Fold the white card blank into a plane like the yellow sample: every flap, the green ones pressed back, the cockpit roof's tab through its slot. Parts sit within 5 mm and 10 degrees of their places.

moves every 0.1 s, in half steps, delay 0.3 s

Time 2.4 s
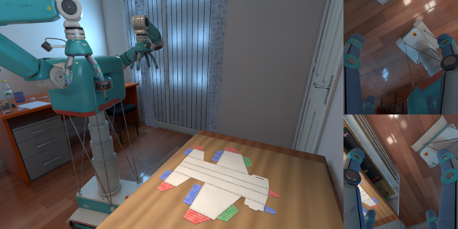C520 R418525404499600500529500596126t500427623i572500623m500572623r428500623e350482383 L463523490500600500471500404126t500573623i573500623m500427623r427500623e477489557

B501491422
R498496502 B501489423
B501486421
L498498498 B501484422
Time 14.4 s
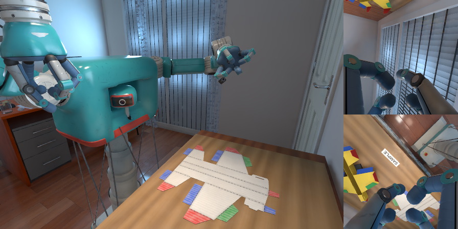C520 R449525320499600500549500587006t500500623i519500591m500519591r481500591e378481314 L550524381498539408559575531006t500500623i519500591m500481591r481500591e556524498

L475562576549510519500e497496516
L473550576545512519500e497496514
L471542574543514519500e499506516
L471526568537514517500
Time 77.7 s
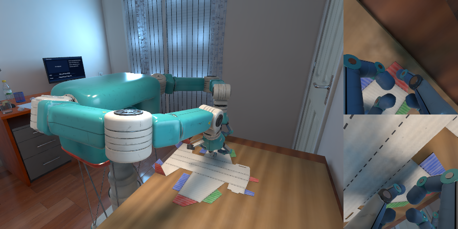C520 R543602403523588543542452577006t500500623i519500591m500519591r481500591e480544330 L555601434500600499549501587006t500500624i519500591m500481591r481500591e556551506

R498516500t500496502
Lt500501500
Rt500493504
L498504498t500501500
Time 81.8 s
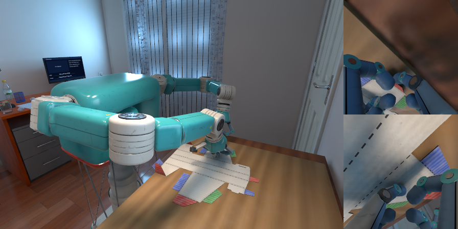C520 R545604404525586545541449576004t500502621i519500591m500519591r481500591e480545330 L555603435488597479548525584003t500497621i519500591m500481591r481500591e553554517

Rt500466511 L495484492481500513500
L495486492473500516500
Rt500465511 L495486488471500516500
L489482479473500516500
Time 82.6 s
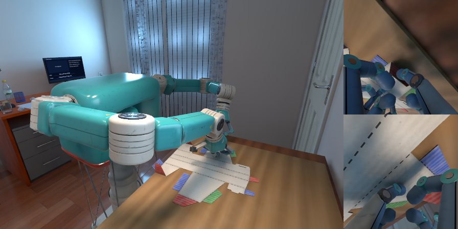C520 R545603404525586545541449575005t500501622i519500591m500519591r481500591e480545330 L551598428477589460544546577007t500501624i519500591m500481591r481500591e552557520

L488518475
L489524479
R494526494 L493518487498500500500
R494524494 L498508496
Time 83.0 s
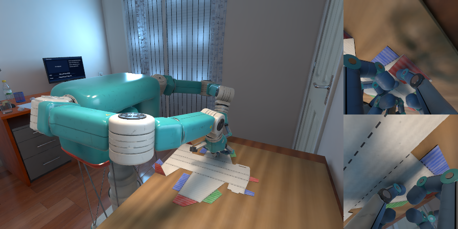C520 R545603404525586545541449575005t500501622i519500591m500519591r481500591e480545330 L547600421477588459544547577006t500500623i519500591m500481591r481500591e553560514

hold
R494522494
Rt500467510 Lt500502502
R494520494
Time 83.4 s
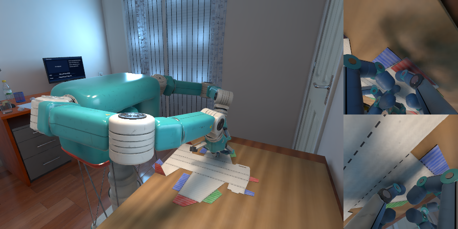C520 R545603404525586545541449575006t500500623i519500591m500519591r481500591e480545330 L547602420477588459544547576004t500498622i519500591m500481591r481500591e553561513

Lt500503502
R494518494 Lt500504503
Rt500469509 Lt500505503
R495516492t500469509
hold
R493514491t500470509
Rt500471509 Lt500506503
R495514492t500472508
R495514492 Lt500507503
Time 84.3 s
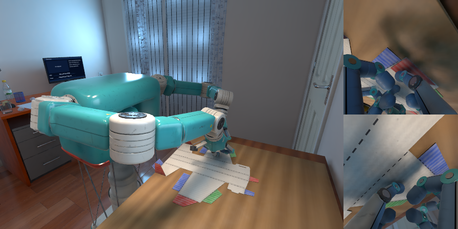C520 R545603404525586545541449576008t500498624i519500591m500519591r481500591e480545330 L547602420477588458544548576003t500497622i519500591m500481591r481500591e553561513

R494512494 Lt500507503
R494510494t500475508 Lt500508503
Rt500475507 Lt500508504
R494512494t500476507
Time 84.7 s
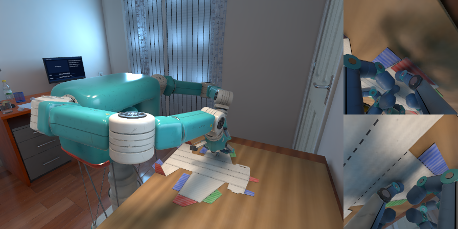C520 R545602404525586545541449576009t500497624i519500591m500519591r481500591e480544330 L546602419477588458544548576004t500498622i519500591m500481591r481500591e553561513

Rt500478507
Rt500481506
Rt500479506
R496514498t500481506 Lt500507504
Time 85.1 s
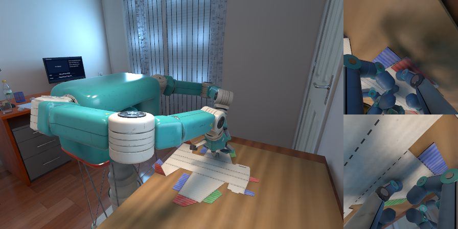C520 R545602404525586544541449576012t500494625i519500591m500519591r481500591e480544330 L547602419477588458544548576005t500499622i519500591m500481591r481500591e553561513

R496510498 L502494502t500508504
R496506498t500482506 L504482506502498500500e502482504
R496502498t500484505 L509476515
R496498498t500486505 L513476521t500500501
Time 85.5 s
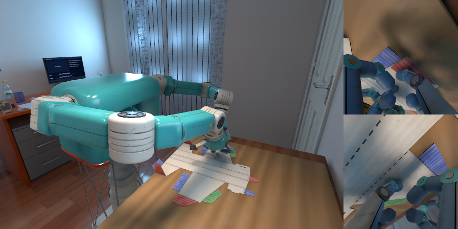C520 R545602404524586544541449576011t500495626i519500591m500519591r481500591e480544330 L547602419477588458544548576007t500501623i519500591m500481591r481500591e553561513

R496496496 L512484525t500495498
R496494496 L512490525t500494497
R496492498t500492502 L512494525
R496492498t500494501 L514498525
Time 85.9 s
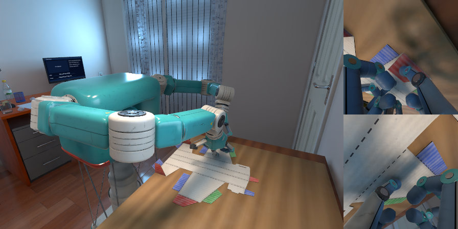C520 R545600404524587544542450576016t500490628i519500591m500519591r481500591e480543330 L549598424477588459543547577010t500504626i519500591m500481591r481500591e553557517

R492496503496504498500 L515500519502510496500
R483500511495510492500t500504499 L516500507505524490500
R475504518493514487500t500505499 L520500499505534486500
R472506522491514487500t500506498 L522502496507536486500
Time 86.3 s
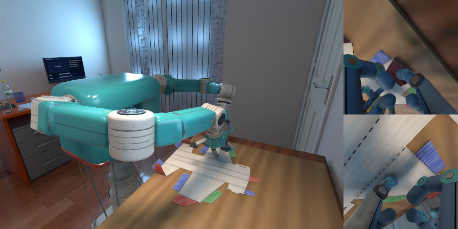C520 R544599404525587543542451576022t500484629i519500591m500519591r481500591e480542330 L552597429477589460546546576006t500501623i519500591m500481591r481500591e552556520

R472506522491514487500t500505498e503466512 L524502494507534486500
R475506520491516487500t500505498 L527502490507534484500
R483502513495512492500t500505498 L527502486507534484500
R493500508498504496500 L527502480507534486500
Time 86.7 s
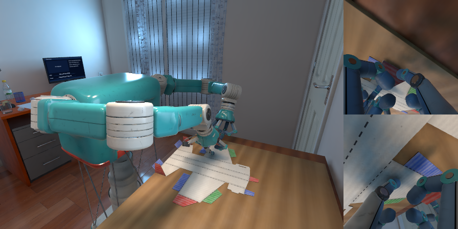C520 R539601407537586534545451575014t500492627i519500591m500519591r481500591e480535331 L557598428477593470568537564006t500500623i519500591m500481591r481500591e554556514

Rt500505498 L524502474507534486500
R498498500t500504498 L520504471507536484500
L516502469505536484500
L512502467505534486500
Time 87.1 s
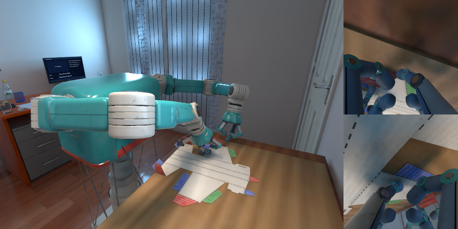C520 R537602409542586530547451574009t500497625i519500591m500519591r481500591e481534332 L564599424480596481585526546006t500500623i519500591m500481591r481500591e557556504

L508502466507534486500
L506502468507534484500
L504500470507534484500
L504500472507534486500
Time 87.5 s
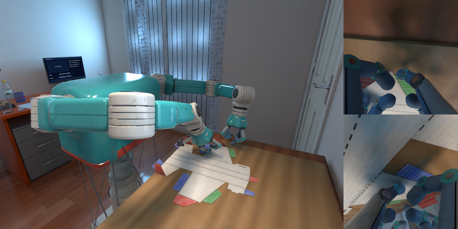C520 R537602409542586530547451573006t500500623i519500591m500519591r481500591e481534332 L567601417487599490596515522006t500500623i519500591m500481591r481500591e558555492

L502500476505534486500
L499498478505534486500
R498504502 L499502486505524490500
R498512502 L498508494502510494500
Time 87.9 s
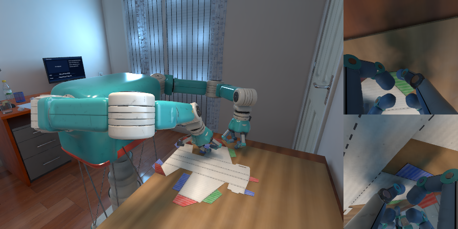C520 R537602409542586530547451573006t500500623i519500591m500519591r481500591e481534332 L568601411496600497600504497006t500500623i519500591m500481591r481500591e558553483

R500518500 L498512502
R500520500 L498510502e500500502
R498518500t500496502 L498508502
Rt500494504
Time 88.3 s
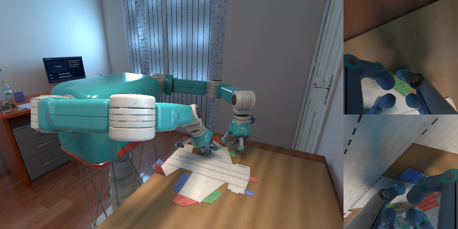C520 R537604409542585530547451573003t500503621i519500591m500519591r481500591e481535332 L568603409501600500599499486006t500500623i519500591m500481591r481500591e558553480

Rt500493504
Rt500491506
Rt500490507 Lt500501501
R500510504t500489507
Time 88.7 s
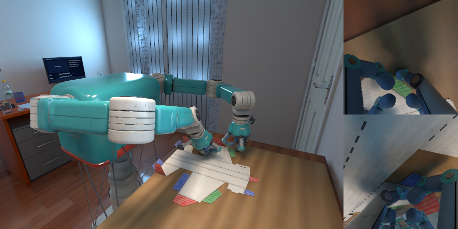C520 R537605408543585530547451573000t500508618i519500591m500519591r481500591e481536332 L569603409501600500599499486005t500499623i519500591m500481591r481500591e558553480

R500514504t500485509
Rt500484509 Lt500501501
R500514504t500483509
Rt500482510 Lt500501501
Rt500481510
Rt500480511
Rt500478511 L496506502
Rt500477511 L494504502t500502502
Rt500476512 L486504503500502502500
Rt500477511 L476504504t500501501
Rt500476512 L480506505503500514500
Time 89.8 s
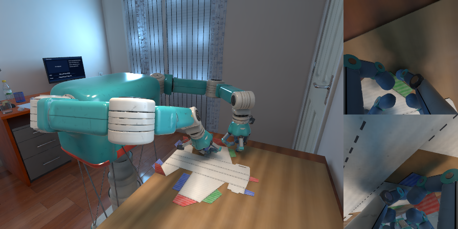C520 R537605409543585531546450573000t500507618i519500591m500519591r481500591e481536332 L568603409501600500599499486006t500500624i519500591m500481591r481500591e558553480

Rt500475512 L492508503506500528500
Rt500474512 L502506502506500536500t500497498
Rt500473512 L502504500505500538500t500497498
Rt500469512 L502504500504500530500t500497498
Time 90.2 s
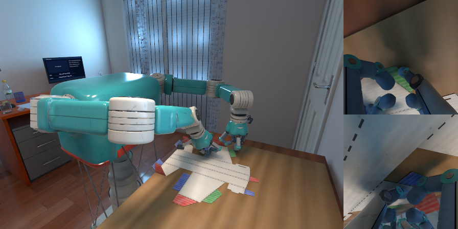C520 R537604409543585531546450573000t500506620i519500591m500519591r481500591e481536332 L566602409492600501599508485010t500504626i519500591m500481591r481500591e558553480

Rt500468511 Lt500496498
Rt500467511 L496502502t500495497
Rt500467511
Lt500494496
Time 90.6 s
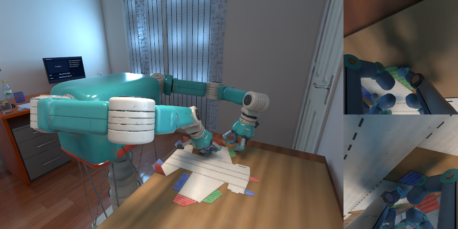C520 R537604409543585531546450573000t500505621i519500591m500519591r481500591e481536332 L566602409474596503595526486009t500503625i519500591m500481591r481500591e557555475

Rt500468512 L498500502503500512500
Rt500468512 L500498500504500524500t500493496
Rt500467512 L502494500504500530500
L500488502504500528500t500492496
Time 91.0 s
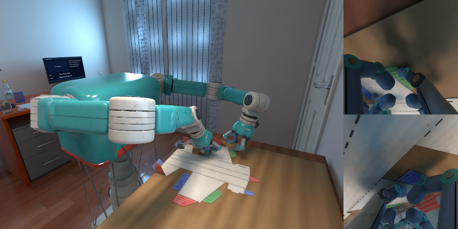C520 R537604409543585531546450573003t500504620i519500591m500519591r481500591e481536332 L566602409471596504595529486009t500503625i519500591m500481591r481500591e557555475

Rt500466512 L494486502503500518500t500492495
Rt500465511 L490486501501500508500t500491495e502488494
Rt500464511 L488488501t500490494e504484504
Rt500464511 L486492501e504488506
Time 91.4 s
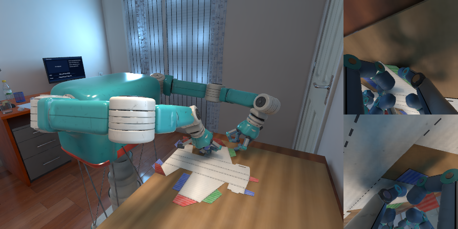C520 R537604409543585531546450573003t500503621i519500591m500519591r481500591e481536332 L567601410455589506588545487009t500504625i519500591m500481591r481500591e555555469

Rt500464511 L498502500500500496500t500493496
Rt500464511 L520508497497500486500t500500501
Rt500463511 L524514498496500474500t500505503
L516518499496500468500t500506504
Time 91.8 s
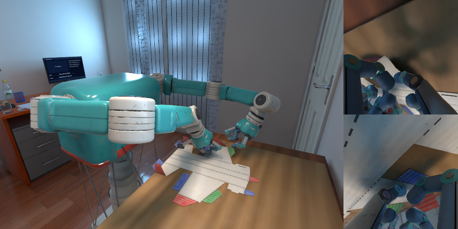C520 R537604409543584531546449573003t500503621i519500591m500519591r481500591e481536332 L565599410456589506588545487000t500494619i519500591m500481591r481500591e556553470

L508512501496498476500
L504504498
L502500500500500498500
Rt500463511
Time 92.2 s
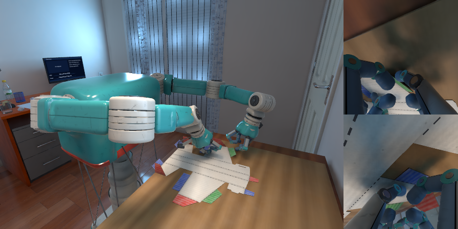C520 R537604409543584531546449573004t500502621i519500591m500519591r481500591e481536332 L569603409474596504595527486005t500499623i519500591m500481591r481500591e557552474

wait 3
L502500498
hold
Lt500501500
hold
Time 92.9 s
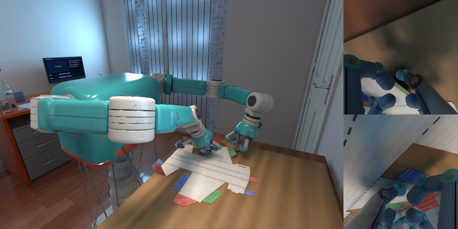C520 R537603409543584531546449573004t500502622i519500591m500519591r481500591e481536332 L569603409474597504596526486005t500499623i519500591m500481591r481500591e557552474

hold
L492500501499500488500
L482498505497500480500
L482494505498500494500
L490490501501498514500
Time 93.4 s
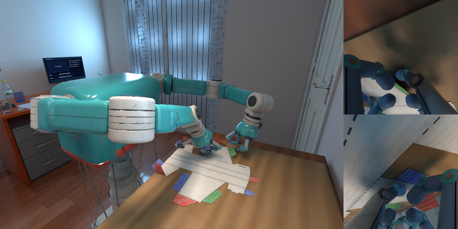C520 R537604409543584531546449573004t500502621i519500591m500519591r481500591e481536332 L569603409478597503596522486005t500500623i519500591m500481591r481500591e557552475

L492488499504500526500
L494490502504500530500t500499500
Rt500464511 L496490502504500532500
L494492500504500532500
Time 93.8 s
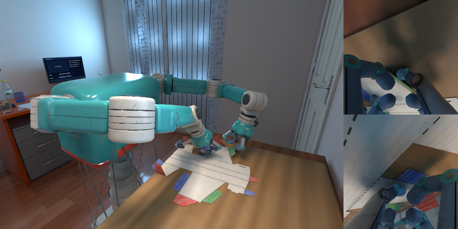C520 R537603409543584531546449573004t500502622i519500591m500519591r481500591e481536332 L566601410473596504595527487007t500501623i519500591m500481591r481500591e557552475

L490494501503500520500t500498499
L488496503
L484498503t500497498e503496510
L482502503
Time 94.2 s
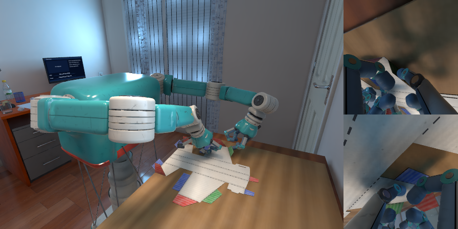C520 R537603409543584531546449573004t500502622i519500591m500519591r481500591e481536332 L564600410454589506588547488007t500502624i519500591m500481591r481500591e556554471

L480506503
L478508504t500498499
L482510503
L486512501
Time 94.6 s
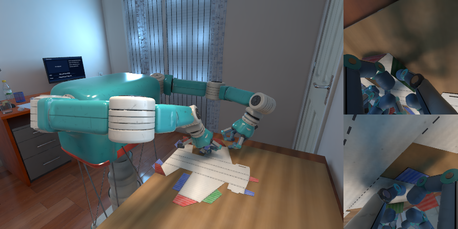C520 R537603409544584531546449573005t500501622i519500591m500519591r481500591e481536332 L560600410454589506588546488006t500500623i519500591m500481591r481500591e556554473

L492510501
Lt500501501
Rt500464511 Lt500502501
hold
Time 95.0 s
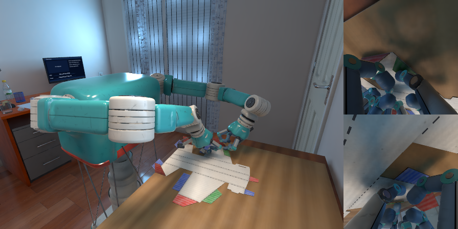C520 R537603409544584531546449573005t500501622i519500591m500519591r481500591e481536332 L557603411454588506588547488003t500498622i519500591m500481591r481500591e557556475

Rt500463511 Lt500503501
hold
Rt500461511 L506500500501500492500t500503502
Rt500462511 L512502503499500486500t500503502
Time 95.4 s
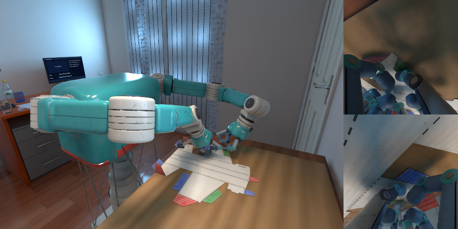C520 R537603409544584531546449573004t500503622i519500591m500519591r481500591e481536332 L557603411454588506588547488004t500498622i519500591m500481591r481500591e557556475

L514502501497500484500
Rt500463510 L514502501497500486500
L514500499499500490500t500504503
Rt500462511 L514502499500500494500t500505503
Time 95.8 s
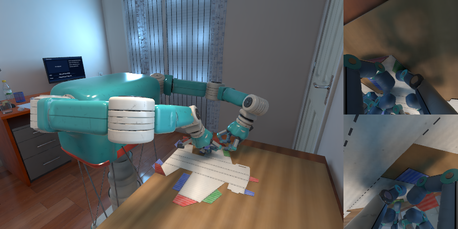C520 R537603409544584531546449573004t500503622i519500591m500519591r481500591e481536332 L559603411461592505591539487004t500498622i519500591m500481591r481500591e557555477

Rt500463511 Lt500506503
L504504500t500506503
L502508500t500507504
L504514500t500508504
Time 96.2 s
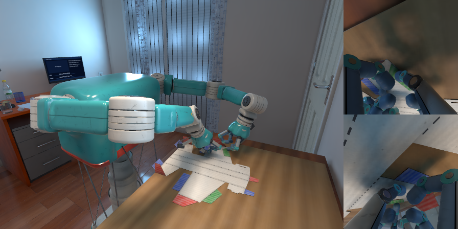C520 R537603409544584531546449573004t500502622i519500591m500519591r481500591e481536332 L561603411466594505593534487003t500497622i519500591m500481591r481500591e557554477

L504520500
L502522500
L500520500500500500500
Lt500513508
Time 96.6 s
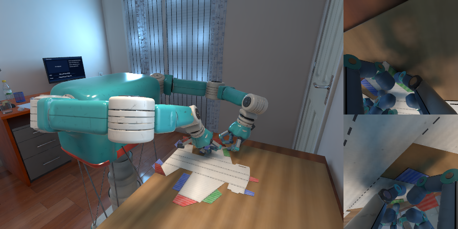C520 R537603409544584531546449573004t500502622i519500591m500519591r481500591e481536332 L562604411466594504593534487000t500494619i519500591m500481591r481500591e557554476

Lt500514509
Lt500516509
Lt500517510
Lt500518510
Lt500519511
Lt500521511
Lt500522512
Lt500523512
Lt500524512
Lt500526512
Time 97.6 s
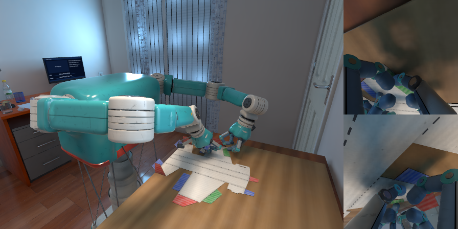C520 R537603409544584531546449573004t500502622i519500591m500519591r481500591e481536332 L562604411466594504593534487000t500492618i519500591m500481591r481500591e557555477

Lt500527513
Rt500464510 Lt500528513
Lt500529513
Lt500530512
Rt500464511 L498520500t500531512
R496522496 L498514502t500532512
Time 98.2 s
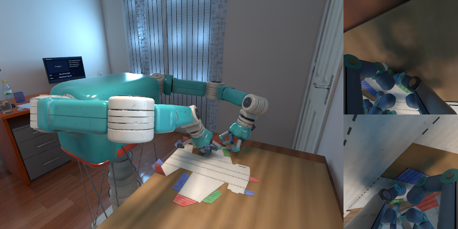C520 R537603409544584531546449573005t500502622i519500591m500519591r481500591e481536332 L562604411466594504593534487000t500493620i519500591m500481591r481500591e557554477

R496518496 L496506502t500532512
R496514496 L494502502t500532511
R496510496 L494500502t500532511
R496508494 L498500502t500532509
R496504494t500468508 L502498500t500529508
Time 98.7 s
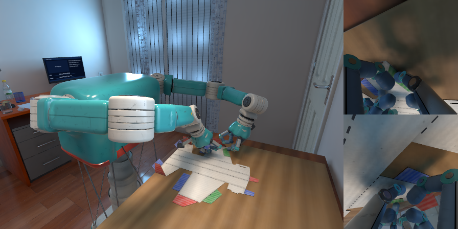C520 R537603410544584531546449573006t500500623i519500591m500519591r481500591e481535332 L561603411466594504593534487004t500498622i519500591m500481591r481500591e557554477

R496502494t500470507 L504496500
R496498494t500473506 L504490500t500516504
R496492494 L506482500t500512503
R499488492498502502500t500477504 L506478498500496498500
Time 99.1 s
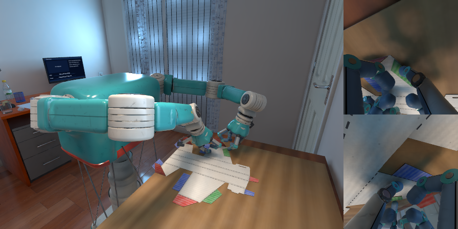C520 R537601410543585531546450573013t500493627i519500591m500519591r481500591e481534332 L560601411466594504593534487017t500512628i519500591m500481591r481500591e557553477

R500494476496504498500 L505484488502484496500t500491498e501482492
R499502454492506493500t500488502 L503494478505472492500t500479494
R500510434493508491500t500494502e478494466 L506500468505466490500t500479493
R501514424493510489500t500497501 L508504464505466490500
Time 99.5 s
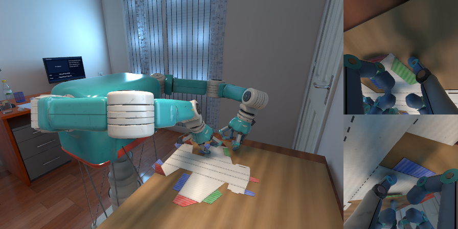C520 R537598408543585530547451573028t500478631i519500591m500519591r481500591e480532331 L561597411467594504594533490030t500524631i519500591m500481591r481500591e557550477

R501516420493508489500t500497501 L509502459505466490500t500493497
R502514418493508491500t500496501 L509502455505464490500t500497498
R503514426493510491500t500496501 L511504453505464490500
R502512440493510491500t500496501 L511504451505466488500
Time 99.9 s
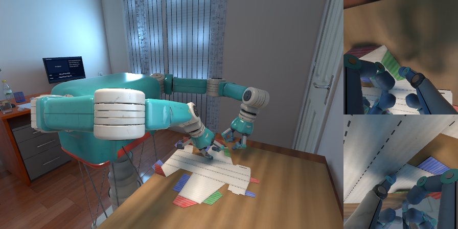C520 R538599395551583524547450573022t500484630i519500591m500519591r481500591e474531323 L563598404473596500595527514008t500502625i519500591m500481591r481500591e556549471

R500510464494506494500t500497501 L512502449505466488500
R497506486t500497501 L512504449505464490500
R498504494t500498501 L512504449505464490500
Rt500499501 L511504451505466490500
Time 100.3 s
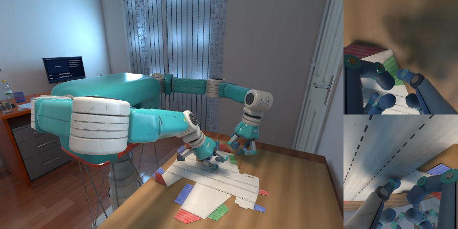C520 R539601382557580517548450572015t500492627i519500591m500519591r481500591e469533316 L566599393481598497590519540006t500500623i519500591m500481591r481500591e554548462

Rt500500501 L509502451505466490500
Rt500501500 L511504453505464488500
L509502457505466488500
Rt500501499 L509502460505466490500
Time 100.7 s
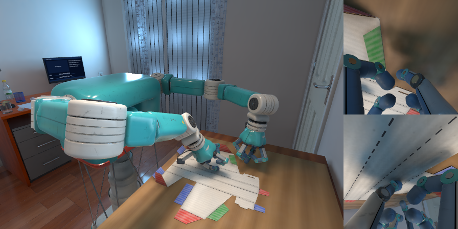C520 R539601381558580517548450572011t500495626i519500591m500519591r481500591e469533316 L569600382488599497577511563006t500500623i519500591m500481591r481500591e548547449

L506500466505464490500
Rt500501499 L506502472505466490500
R498506502t500503498 L503506484503480492500
R498514502 L500510496
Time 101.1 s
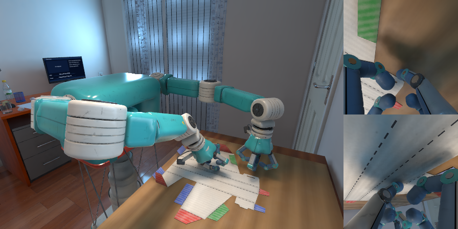C520 R539602381558580516548451572010t500497625i519500591m500519591r481500591e469533316 L572601373496600498559504581006t500500623i519500591m500481591r481500591e538546436

R500518502t500502499 L502512502
R500520502 L498508502
R498516502 L496506500
L498506500
